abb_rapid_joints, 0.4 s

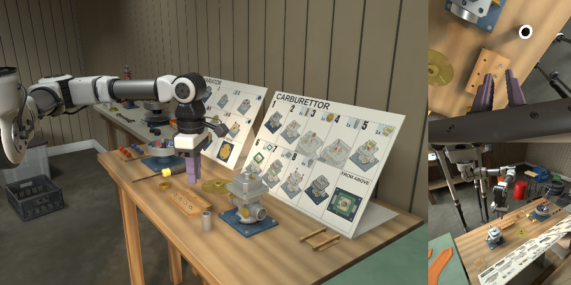R joints -74 91 86 122 88 93 -4, 640 94 109, 1 1 -100, -70 -72 -1, 20. Torso joints 644. Base. Camera 341 -644 462, 41 85 -32, 90 -44 -3
MoveAbsJ [-74.1,91.0,86.1,122.3,87.9,92.8,-4.1], vmax, fine, tool0;
g_MoveTo 19.7;
Set_torso [644.4];
Set_base [0.0,0.0,0.0];

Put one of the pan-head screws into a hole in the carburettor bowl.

MoveAbsJ [-77.6,86.6,94.8,123.8,95.9,88.0,-7.5], vmax, fine, tool0;
